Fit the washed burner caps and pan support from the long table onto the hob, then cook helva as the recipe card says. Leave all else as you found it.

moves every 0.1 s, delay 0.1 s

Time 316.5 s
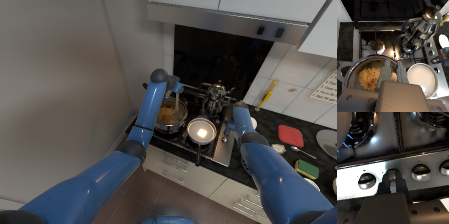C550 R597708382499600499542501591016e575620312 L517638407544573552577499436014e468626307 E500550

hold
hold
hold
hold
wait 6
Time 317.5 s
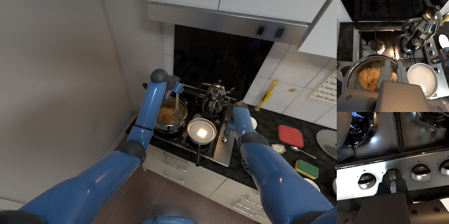C550 R597708382499600499542501591016e575620312 L517638407544573552577499436014e468626307 E500550

hold
hold
hold
hold
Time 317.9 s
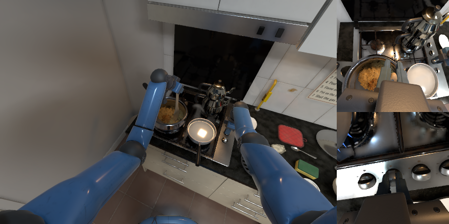C550 R597708382499600499542501591016e575620312 L517638407544573552577499436014e468626307 E500550

hold
hold
hold
hold
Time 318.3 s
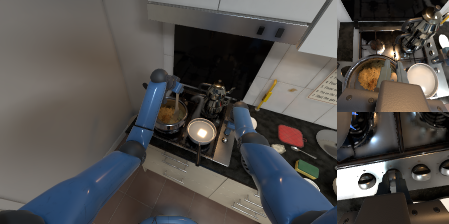C550 R597708382499600499542501591016e575620312 L517638407544573552577499436014e468626307 E500550

hold
hold
hold
hold
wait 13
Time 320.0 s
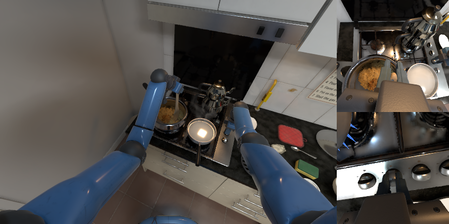C550 R597708382499600499542501591016e575620312 L517638407544573552577499436014e468626307 E500550

hold
hold
hold
hold
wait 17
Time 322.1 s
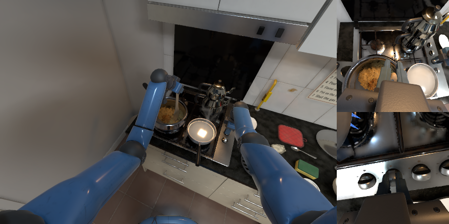C550 R597708382499600499542501591016e575620312 L517638407544573552577499436014e468626307 E500550

hold
hold
hold
hold
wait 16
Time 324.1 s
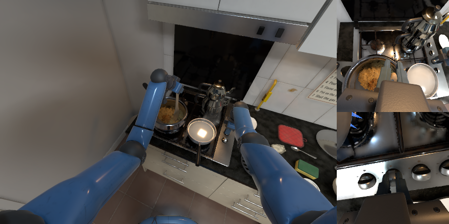C550 R597708382499600499542501591016e575620312 L517638407544573552577499436014e468626307 E500550

hold
hold
hold
hold
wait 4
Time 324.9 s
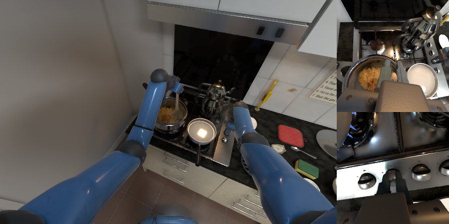C550 R597708382499600499542501591016e575620312 L517638407544573552577499436014e468626307 E500550

hold
hold
hold
hold
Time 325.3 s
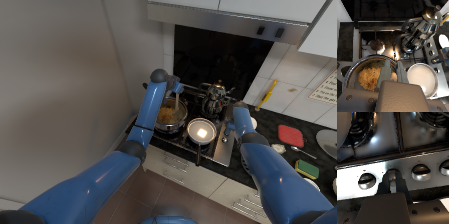C550 R597708382499600499542501591016e575620312 L517638407544573552577499436014e468626307 E500550

hold
hold
hold
hold
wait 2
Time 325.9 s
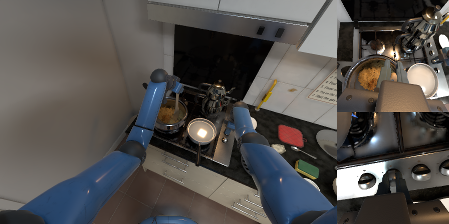C550 R597708382499600499542501591016e575620312 L517638407544573552577499436014e468626307 E500550

hold
hold
hold
hold
hold
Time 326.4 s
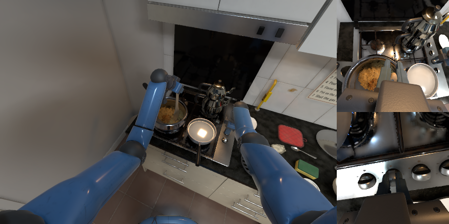C550 R597708382499600499542501591016e575620312 L517638407544573552577499436014e468626307 E500550

hold
hold
hold
hold
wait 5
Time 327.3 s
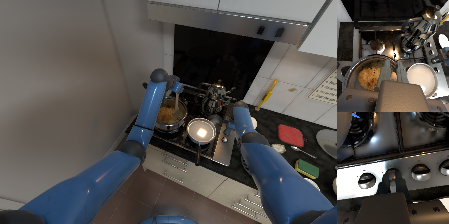C550 R597708382499600499542501591016e575620312 L517638407544573552577499436014e468626307 E500550

hold
hold
hold
hold
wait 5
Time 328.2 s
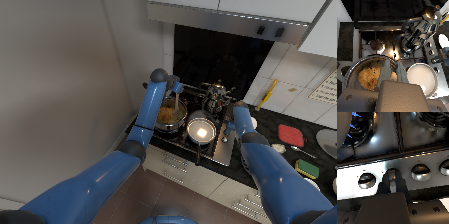C550 R597708382499600499542501591016e575620312 L517638407544573552577499436014e468626307 E500550

hold
hold
hold
hold
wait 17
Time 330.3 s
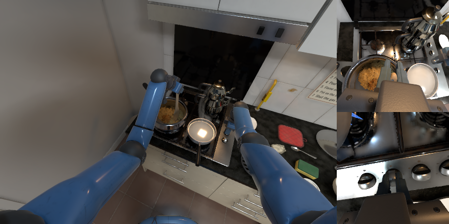C550 R597708382499600499542501591016e575620312 L517638407544573552577499436014e468626307 E500550

hold
hold
hold
hold
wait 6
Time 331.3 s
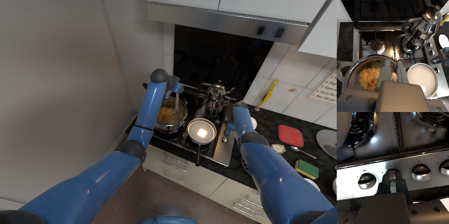C550 R597708382499600499542501591016e575620312 L517638407544573552577499436014e468626307 E500550

hold
hold
hold
hold
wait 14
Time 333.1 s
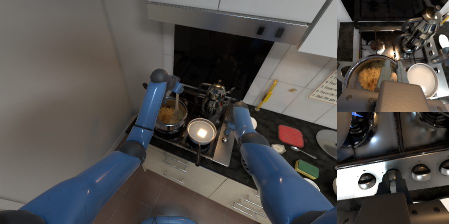C550 R597708382499600499542501591016e575620312 L517638407544573552577499436014e468626307 E500550

hold
hold
hold
hold
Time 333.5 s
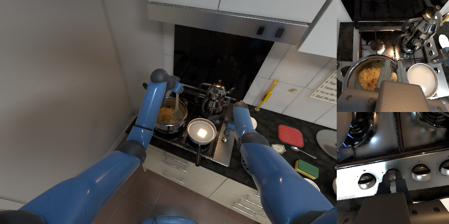C550 R597708382499600499542501591016e575620312 L517638407544573552577499436014e468626307 E500550

hold
hold
hold
hold
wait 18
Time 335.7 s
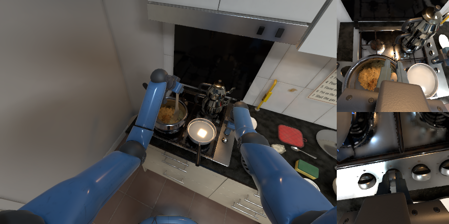C550 R597708382499600499542501591016e575620312 L517638407544573552577499436014e468626307 E500550

hold
hold
hold
hold
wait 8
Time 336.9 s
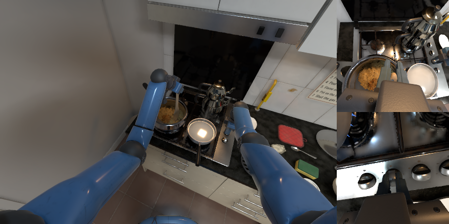C550 R597708382499600499542501591016e575620312 L517638407544573552577499436014e468626307 E500550

hold
hold
hold
hold
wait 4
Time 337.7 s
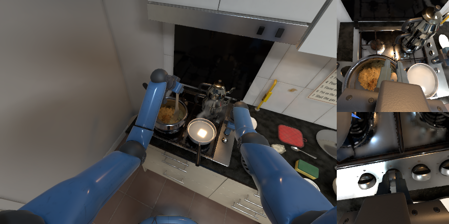C550 R597708382499600499542501591016e575620312 L517638407544573552577499436014e468626307 E500550

hold
hold
hold
hold
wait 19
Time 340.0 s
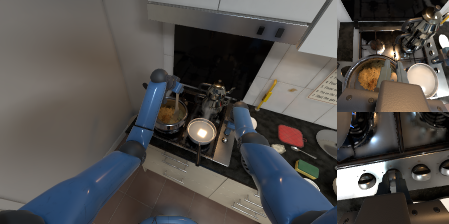C550 R597708382499600499542501591016e575620312 L517638407544573552577499436014e468626307 E500550

hold
hold
hold
hold
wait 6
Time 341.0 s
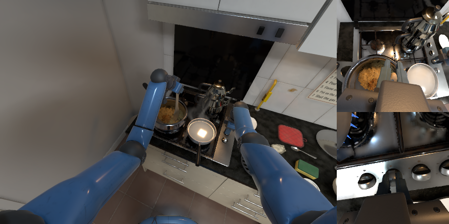C550 R597708382499600499542501591016e575620312 L517638407544573552577499436014e468626307 E500550

hold
hold
hold
hold
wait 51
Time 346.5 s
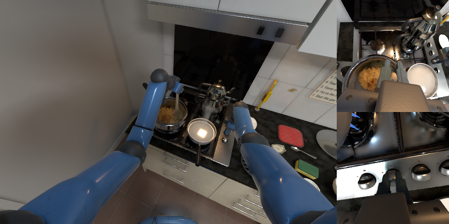C550 R597708382499600499542501591016e575620312 L517638407544573552577499436014e468626307 E500550

hold
hold
hold
hold
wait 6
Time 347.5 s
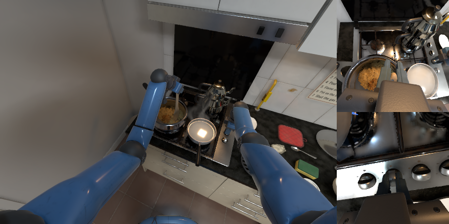C550 R597708382499600499542501591016e575620312 L517638407544573552577499436014e468626307 E500550

hold
hold
hold
hold
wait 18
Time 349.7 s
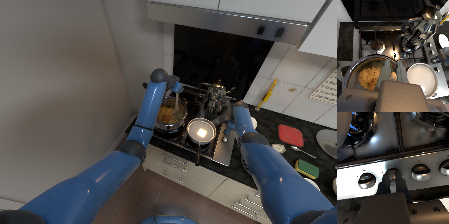C550 R597708382499600499542501591016e575620312 L517638407544573552577499436014e468626307 E500550

hold
hold
hold
hold
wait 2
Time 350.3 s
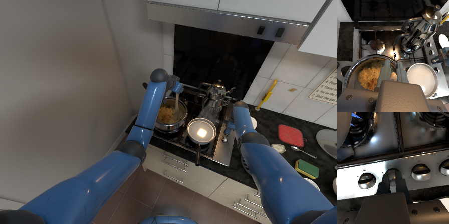C550 R597708382499600499542501591016e575620312 L517638407544573552577499436014e468626307 E500550

hold
hold
hold
hold
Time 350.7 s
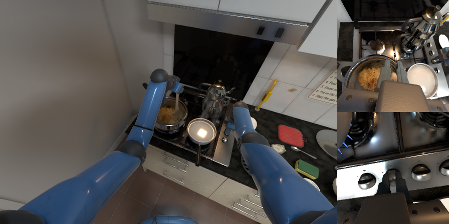C550 R597708382499600499542501591016e575620312 L517638407544573552577499436014e468626307 E500550

hold
hold
hold
hold
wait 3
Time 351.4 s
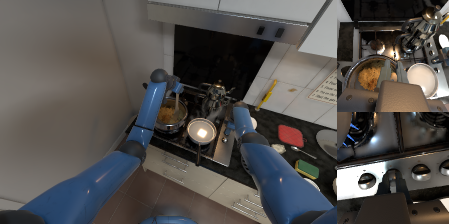C550 R597708382499600499542501591016e575620312 L517638407544573552577499436014e468626307 E500550

hold
hold
hold
hold
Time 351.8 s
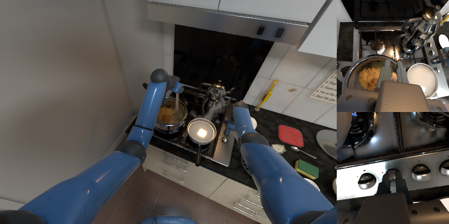C550 R597708382499600499542501591016e575620312 L517638407544573552577499436014e468626307 E500550

hold
hold
hold
hold
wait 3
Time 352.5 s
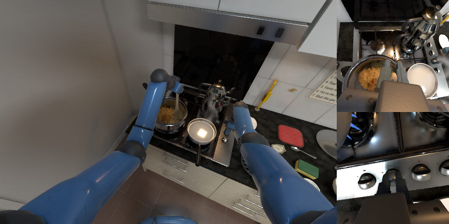C550 R597708382499600499542501591016e575620312 L517638407544573552577499436014e468626307 E500550

hold
hold
hold
hold
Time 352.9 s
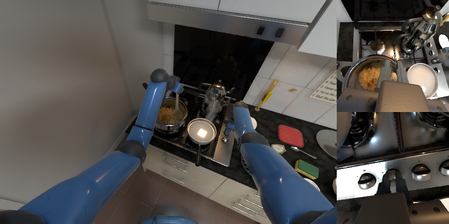C550 R597708382499600499542501591016e575620312 L517638407544573552577499436014e468626307 E500550

hold
hold
hold
hold
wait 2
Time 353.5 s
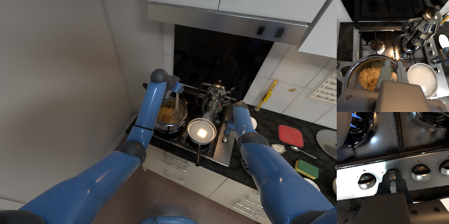C550 R597708382499600499542501591016e575620312 L517638407544573552577499436014e468626307 E500550

hold
hold
hold
hold
hold
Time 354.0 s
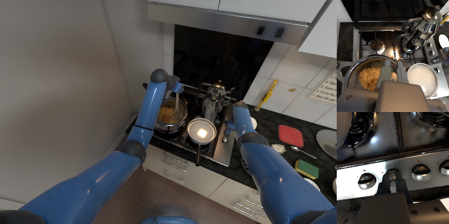C550 R597708382499600499542501591016e575620312 L517638407544573552577499436014e468626307 E500550

hold
hold
hold
hold
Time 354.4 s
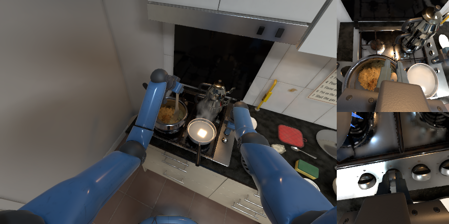C550 R597708382499600499542501591016e575620312 L517638407544573552577499436014e468626307 E500550

hold
hold
hold
hold
hold
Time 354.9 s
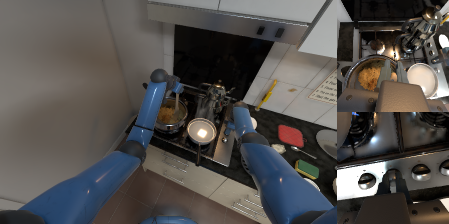C550 R597708382499600499542501591016e575620312 L517638407544573552577499436014e468626307 E500550

hold
hold
hold
hold
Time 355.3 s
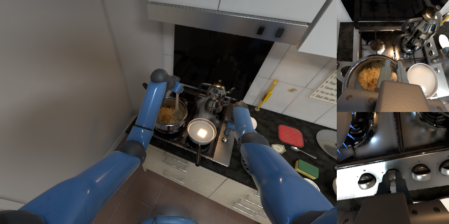C550 R597708382499600499542501591016e575620312 L517638407544573552577499436014e468626307 E500550

hold
hold
hold
hold
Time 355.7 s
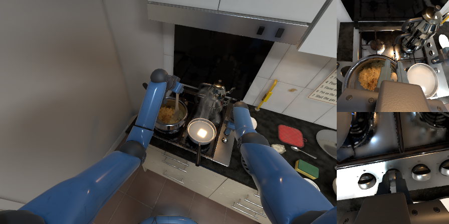C550 R597708382499600499542501591016e575620312 L517638407544573552577499436014e468626307 E500550

hold
hold
hold
hold
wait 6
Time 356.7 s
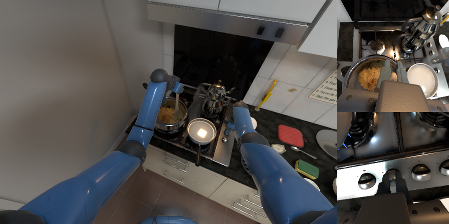C550 R597708382499600499542501591016e575620312 L517638407544573552577499436014e468626307 E500550

hold
hold
hold
hold
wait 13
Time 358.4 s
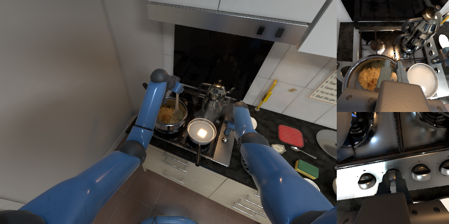C550 R597708382499600499542501591016e575620312 L517638407544573552577499436014e468626307 E500550

hold
hold
hold
hold
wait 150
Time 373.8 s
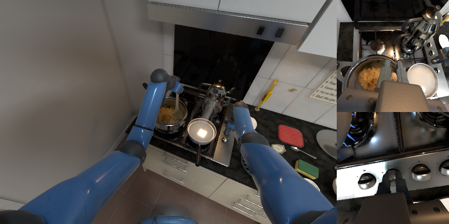C550 R597708382499600499542501591016e575620312 L517638407544573552577499436014e468626307 E500550

hold
hold
hold
hold
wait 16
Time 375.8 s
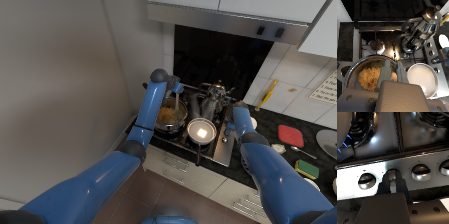C550 R597708382499600499542501591016e575620312 L517638407544573552577499436014e468626307 E500550

hold
hold
hold
hold
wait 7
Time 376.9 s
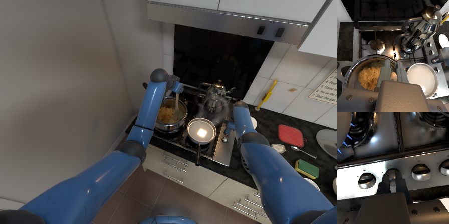C550 R597708382499600499542501591016e575620312 L517638407544573552577499436014e468626307 E500550

hold
hold
hold
hold
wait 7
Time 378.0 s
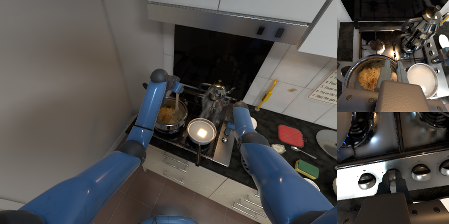C550 R597708382499600499542501591016e575620312 L517638407544573552577499436014e468626307 E500550

hold
hold
hold
hold
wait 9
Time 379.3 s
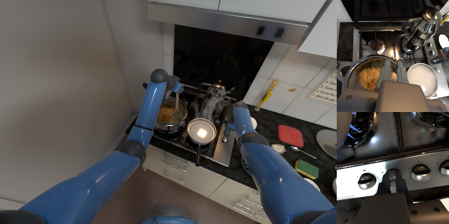C550 R597708382499600499542501591016e575620312 L517638407544573552577499436014e468626307 E500550

hold
hold
hold
hold
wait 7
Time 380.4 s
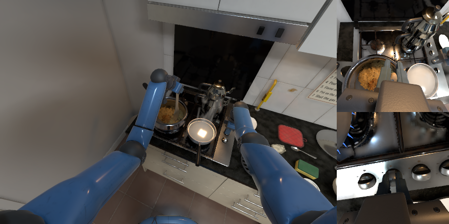C550 R597708382499600499542501591016e575620312 L517638407544573552577499436014e468626307 E500550

hold
hold
hold
hold
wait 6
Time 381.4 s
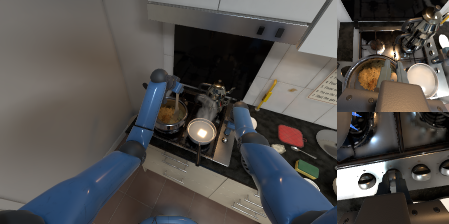C550 R597708382499600499542501591016e575620312 L517638407544573552577499436014e468626307 E500550

hold
hold
hold
hold
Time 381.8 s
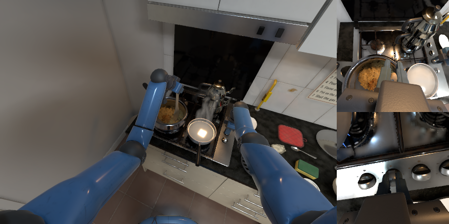C550 R597708382499600499542501591016e575620312 L517638407544573552577499436014e468626307 E500550

hold
hold
hold
hold
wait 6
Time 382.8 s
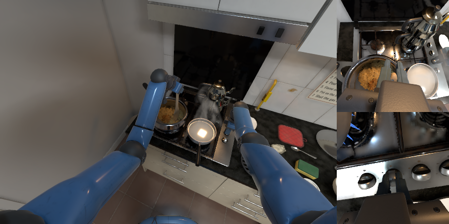C550 R597708382499600499542501591016e575620312 L517638407544573552577499436014e468626307 E500550

hold
hold
hold
hold
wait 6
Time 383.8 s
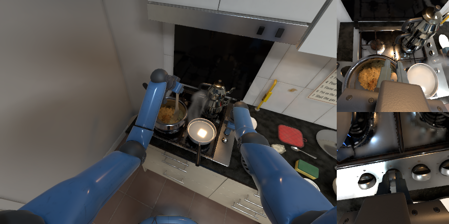C550 R597708382499600499542501591016e575620312 L517638407544573552577499436014e468626307 E500550

hold
hold
hold
hold
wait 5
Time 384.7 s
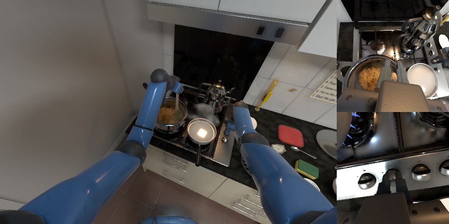C550 R597708382499600499542501591016e575620312 L517638407544573552577499436014e468626307 E500550

hold
hold
hold
hold
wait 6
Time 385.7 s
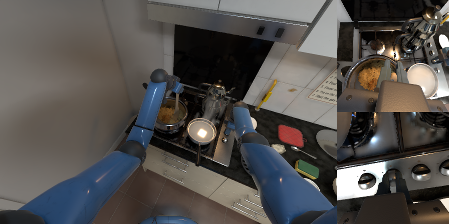C550 R597708382499600499542501591016e575620312 L517638407544573552577499436014e468626307 E500550

hold
hold
hold
hold
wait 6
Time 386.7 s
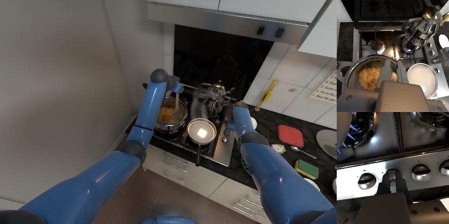C550 R597708382499600499542501591016e575620312 L517638407544573552577499436014e468626307 E500550

hold
hold
hold
hold
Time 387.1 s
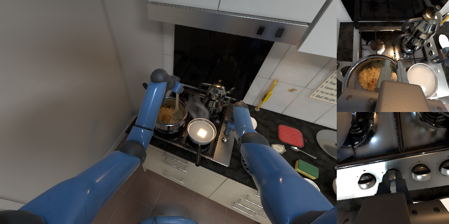C550 R597708382499600499542501591016e575620312 L517638407544573552577499436014e468626307 E500550

hold
hold
hold
hold
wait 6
